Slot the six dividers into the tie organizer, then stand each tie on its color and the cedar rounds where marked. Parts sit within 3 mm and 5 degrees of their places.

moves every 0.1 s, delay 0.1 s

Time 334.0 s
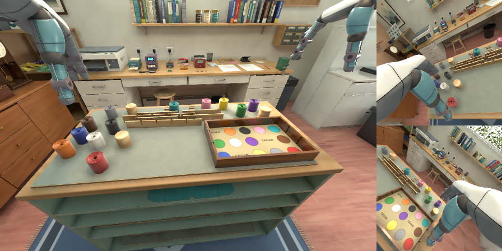C538 R595526357500600500462500593119t521486652i530630654m506630655e663552279 L436531322499600500538500408119t522514652i530370654m506370654e354505234 E477538

hold
B499498495
B495493482
B490486464
B485479447
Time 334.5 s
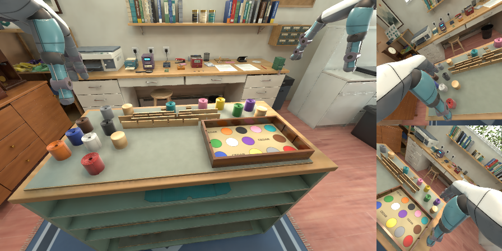C538 R595525357500600500462500593119t521486652i530630654m506630655e662552281 L436531322500600500538500408119t521514652i530370654m506370654e354504231 E477538

B482475436
B480473430
B480473430
B482476436
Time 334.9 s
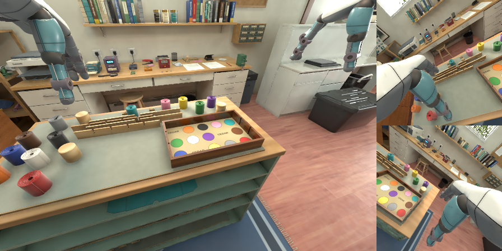C538 R595526357499600500462500593119t521486652i530630654m506630655e658552283 L436531322499600499538500408119t522514652i530370654m506370654e350505229 E477538

B485480448
B490486464
B495493482
hold
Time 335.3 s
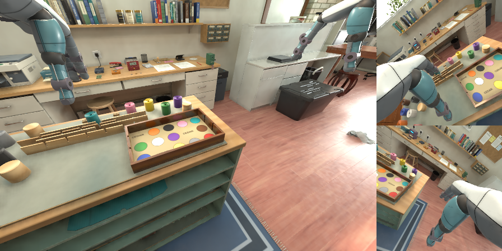C538 R595526357499600500462499593119t521486652i530630654m506630655e661553280 L436531322499600500538500408119t522514652i530370654m506370654e352505233 E477538

hold
hold
hold
hold
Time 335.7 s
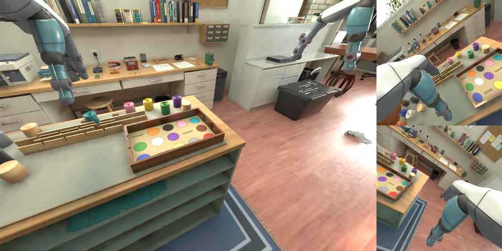C538 R595526357500600500462500593119t521486652i530630654m506630655e664553279 L436531322499600500538500408119t522514652i530370654m506370654e354504234 E477538

hold
hold
hold
E506500
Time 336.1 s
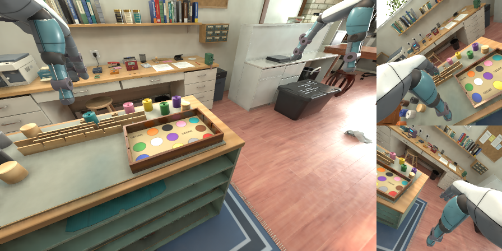C538 R595526357500600500462500593119t521486652i530630654m506630655e663553279 L436531322499600500538500408119t522514652i530370654m506370654e354505234 E477538

E527500
E558500
E585500
E596500
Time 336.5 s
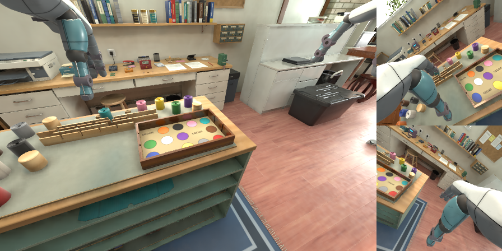C538 R611526344500600500474500597119t521486652i530630654m506630655e668553258 L449531329499600500527500404119t522514652i530370654m506370654e356505252 E484538

E583500
E554500
hold
hold
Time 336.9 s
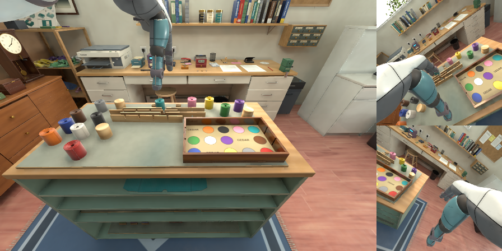C538 R643526302500600500506500600119t521486652i530630654m506630655e670553203 L484531340499600500495500400119t522514652i530370654m506370654e372505296 E503538

hold
hold
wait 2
L499495505t500498501i500502501m500502500
L497490513501500500500t500495501i500506501m500506500
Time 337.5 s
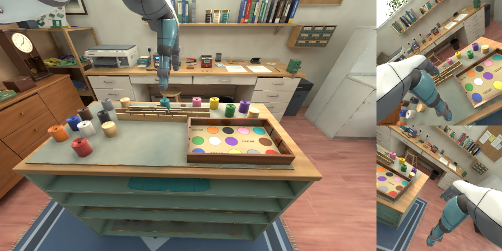C538 R644526299500600500508500600119t521486652i530630654m506630655e670553199 L486531340499600500493500400119t522514652i530370654m506370654e373505298 E504538

L494489527503500500500t500492501i500508501m500509500
L491491540505500500500t500490501i500509500m500510500
L489495550506500499500t500489500i500509500m500511500e499506501
L488499554506500499500t500489500i500510500m500511500e499508502
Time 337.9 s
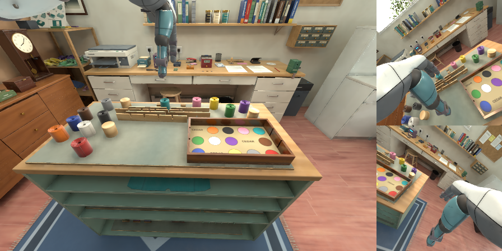C538 R644526299500600500508500600119t521486652i530630654m506630655e670553200 L484527353499600504493504400102t522503653i530382655m506381654e373505299 E504538

L488506554506499499500t499490500i500510500m500511500e499510503
L488515552507499499500t499490500i500511500m500510500e499514504
L490529545507500500500t500489500i500511500m500511500
L491542537507500500500t500490500i500511500m500511500
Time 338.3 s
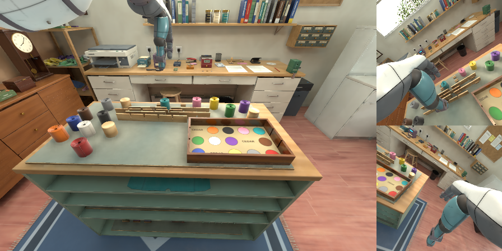C538 R644526299500600500508500600119t521486652i530630654m506630655e670552199 L479530374500599512493512401075t521490653i530395655m506395654e373509300 E504538

L494550528507500499500t500491500i500510500m500511500e491528501
L496555521507500499500t500491500i500510500m500511500e491529500
Re500499500 L497557514507500499500t500491500i500511500m500511500e490529498
L497560509507500500500t500491500i500511500m500511500e491530498
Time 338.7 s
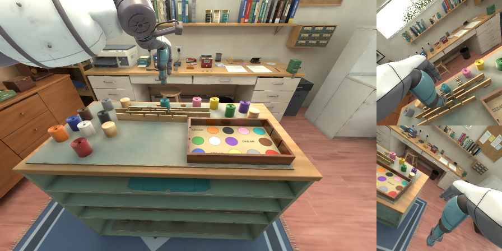C538 R644526299500600500508500600119t521486652i530630654m506630655e670552199 L477550386501598520493520402049t521478653i530409655m506409655e371519301 E504538

L499557506507500500500t500490500i500511500m500511500e492529498
L499558504506500500500t500490500i500506500m500505500e492532498
L499553502506500499500t500490500i500505500m500505500e493529497
L500544501505500499500t501492498i500508498m500504499e496523498
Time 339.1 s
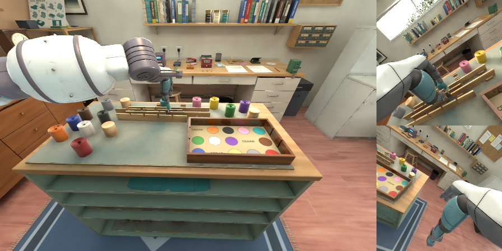C538 R644525299500600500508500600119t521486652i530630654m506630655e670552199 L476573388501596528493528404026t521466654i530420655m506420655e368532300 E504538

L500531500t500500499i500502500m500501500e498516499
L500522499502500500500t500499500m500501500e500512500
L500511500t501491498i500505498m500503499
Lt500501501i500499500m500501500
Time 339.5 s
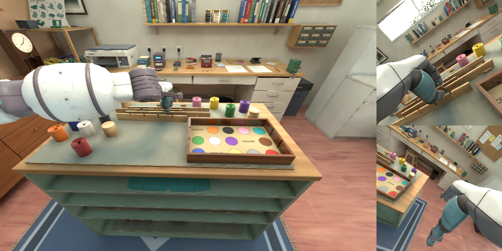C538 R644526299500600500508500600119t521486652i530630654m506630655e670552199 L477585389502594533494533406019t522462653i530423655m506423654e366539300 E504538

Lt500502500i500499500
Lt499504501i500496501
Lm500499500
hold
hold
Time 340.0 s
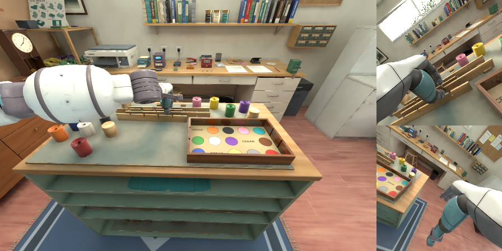C538 R644526299500600500508500600119t521486652i530630654m506630655e670552199 L476585389502594533494533406018t521462653i530423654m506423654e366540300 E504538

L500509500
L500518500
L500527500
L500527501e500511500
L500524500e500508500
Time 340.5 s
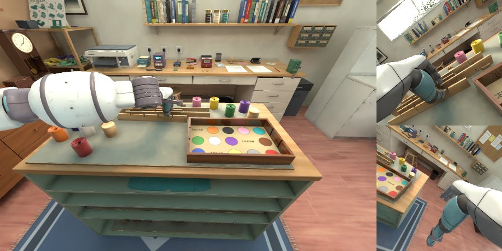C538 R644526299500600500508500600119t521486652i530630654m506630655e670552199 L476591389502594533494533406019t521462653i530423654m506423654e367543300 E504538

L500515500
L500508499
hold
hold
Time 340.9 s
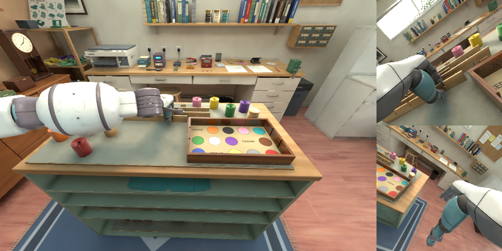C538 R644526299500600500508500600119t521486652i530630654m506630655e670552199 L476599389502594533494533406019t521462653i530423654m506423654e367546300 E504538

hold
Lt500497500i500503500m500503500
Lt500496500i500504500m500504500
Lt500496500i500504500m500504500
Lt500496500i500505500m500504500
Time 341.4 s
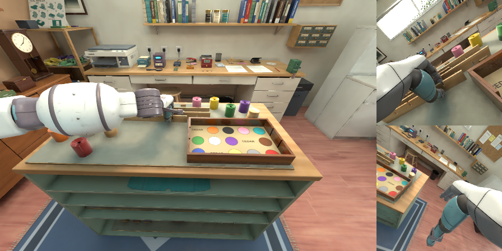C538 R644526299500600500508500600119t521486652i530630654m506630655e670552199 L476599389502594533494533406013t521459653i530426654m506426654e367546300 E504538

Lt500496500i500505500m500504500
Lt500496500i500505500m500505500
Lt500496500i500505500m500505500
Lt500501500i500505500m500505500
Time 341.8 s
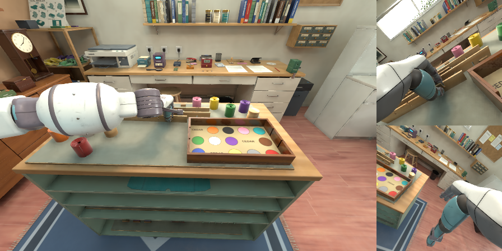C538 R644526299500600500508500600119t521486652i530630654m506630655e670552199 L476599389502594533494533406004t522455653i530431655m506431655e367546300 E504538

Lt500495498i500503498m500501499
Lt501488496i500505497m500501498
Lt502482494i500507496m500502498
Lt502485495m500503498
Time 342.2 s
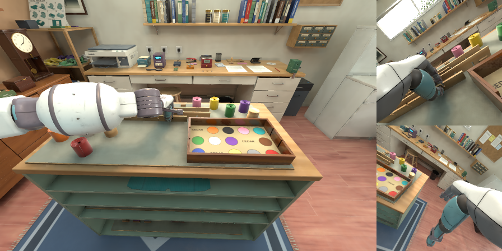C538 R644526299500600500508500600119t521486652i530630654m506630655e670552199 L476599389502594533494533406001t522453653i530432654m506432654e367546300 E504538

Li499509497m500504498
Lt501487496
hold
hold
Lt503487495
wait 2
